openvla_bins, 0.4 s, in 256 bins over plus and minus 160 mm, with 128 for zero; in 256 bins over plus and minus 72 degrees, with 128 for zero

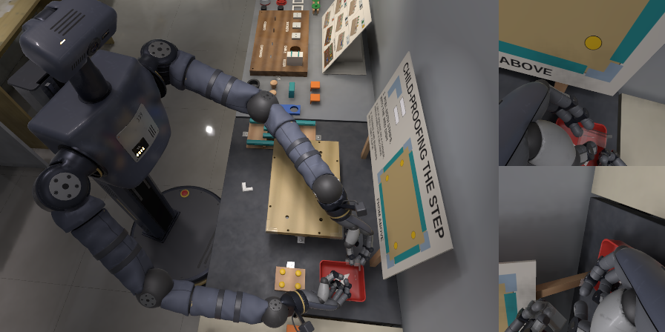R 262 300 879, 65 -73 21, 66 67 34, 0, tips 18 36 106, 18 58 108, 6 43 74, -10 40 66, -21 39 60. L 287 252 861, -5 99 13, -91 1 -41, 12, tips 15 -33 124, 24 -60 125, 6 -60 125, -10 -43 56, -22 -42 51. Base. Camera 1035, -7 -53 -85

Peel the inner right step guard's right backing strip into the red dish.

128 128 128 128 128 128 2 128 128 128 128 128 128 128 128 128 128 128 128 128 128 128 128 128 128 128 128 128 0 128 128 128 128 128 128 128 128 128 128 128 128 128 128 128 128 128 128
